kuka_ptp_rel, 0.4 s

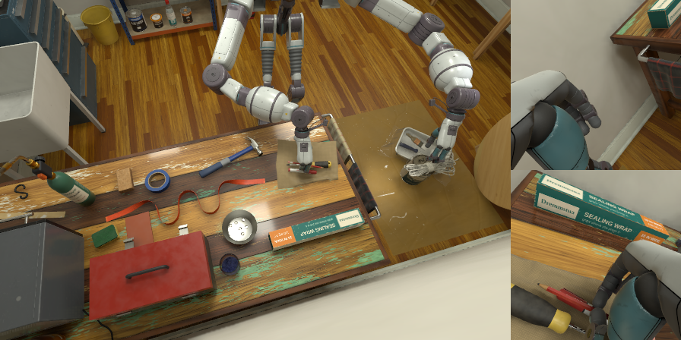R joints 93 26 -71 89 33 -77 71, 862 -4 40, 1 9 -100, 99 -14 0, 0, tips 25 46 134, 27 67 136, 9 56 79. L joints 90 61 -53 73 77 -57 -6, 868 552 121, 2 -1 -100, -98 21 -2, 50, tips 21 -23 153, 30 -93 154, 6 -93 155. Torso joints 387. Base. Camera 1440 -279 1192, -44 3 -90, 7 100 0

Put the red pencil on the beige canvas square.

R: PTP_REL {A1 -0.76, A2 -0.09, A3 0.00, A4 -0.56, A5 -0.45, A6 1.01, A7 0.04}
R: GRIP(0.5)
R: SET_thumb({thumb_x -0.9, thumb_y -5.0, thumb_z 2.1})
R: SET_index({index_x -1.4, index_y 5.7, index_z 3.4})
